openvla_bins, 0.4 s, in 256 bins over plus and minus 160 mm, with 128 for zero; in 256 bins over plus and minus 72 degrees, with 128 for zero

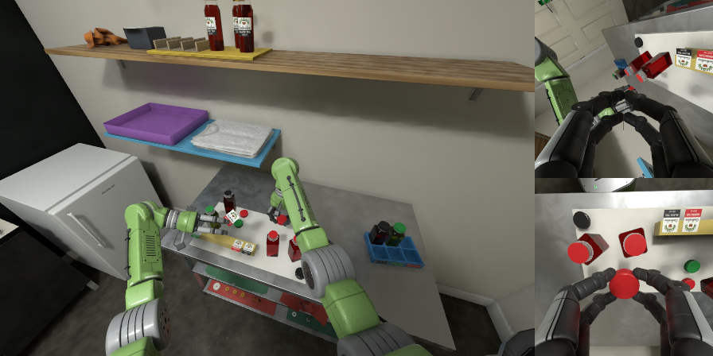R 59 165 789, 0 76 65, -95 -20 24, 22, tips 19 -18 146, 18 20 146, -18 19 145, -18 -18 146. L -148 169 675, 93 22 29, -34 24 91, 0, tips 18 7 146, 18 -6 146, -18 -6 146, -18 7 146. Base. Camera 826, 0 -76 -65

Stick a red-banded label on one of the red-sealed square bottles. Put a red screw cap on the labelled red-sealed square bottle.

128 128 126 128 128 128 13 128 128 128 129 128 128 129 128 128 129 127 128 128 129 125 128 128 128 0 128 128 128 128 128 128 128 128 128 128 128 128 129 128 128
